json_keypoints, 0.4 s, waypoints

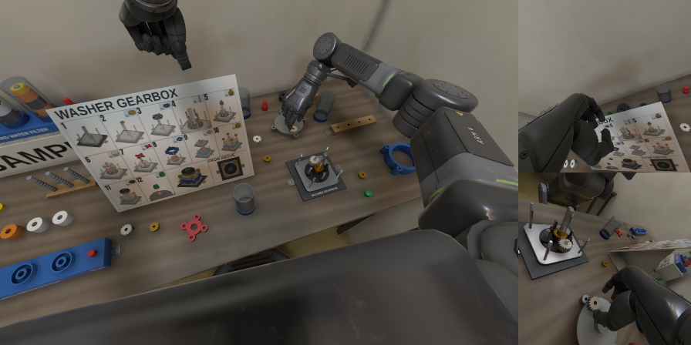R 515 -238 68, 5 4 -100, -57 82 0, 21, tips 15 21 125, 15 72 126, 6 44 74, -10 40 66, -22 39 60. L 457 57 343, 0 -1 -100, -91 -42 0, 6, tips 17 -32 106, 18 -62 108, 6 -44 75, -10 -40 66, -22 -39 59. Base. Head -12 59. Camera 72 -15 565, 48 -11 -87, -21 -98 1
{"right": {"points": [508.1, -242.2, 187.6, 526.4, -254.7, 67.8, 502.7, -220.7, 67.8], "thumb": [15.0, 21.3, 124.5], "index": [15.0, 71.9, 125.8], "middle": [6.3, 43.6, 74.3], "ring": [-9.7, 40.2, 65.9], "little": [-21.7, 39.5, 59.8]}, "left": {"points": [457.2, 57.6, 463.4, 445.8, 51.4, 343.4, 469.1, 62.2, 343.4], "thumb": [17.3, -32.3, 106.5], "index": [18.0, -62.3, 107.7], "middle": [6.3, -43.6, 74.5], "ring": [-10.1, -40.1, 66.2], "little": [-21.7, -38.9, 59.4]}, "base": [0.0, 0.0, 0.000], "head": [-0.208, 1.027]}

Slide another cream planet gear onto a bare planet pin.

{"right": {"points": [508.6, -243.1, 157.4, 528.1, -254.7, 37.7, 504.2, -220.6, 37.7], "thumb": [15.2, 21.4, 124.5], "index": [14.9, 72.0, 125.8], "middle": [6.2, 43.5, 74.3], "ring": [-9.8, 40.7, 66.0], "little": [-21.6, 39.5, 59.9]}, "left": {"points": [457.6, 57.7, 463.1, 446.2, 51.5, 343.2, 469.4, 62.3, 343.1], "thumb": [17.3, -32.1, 106.6], "index": [18.0, -62.4, 107.8], "middle": [6.3, -43.3, 74.1], "ring": [-10.1, -40.2, 66.4], "little": [-20.8, -38.8, 59.3]}}
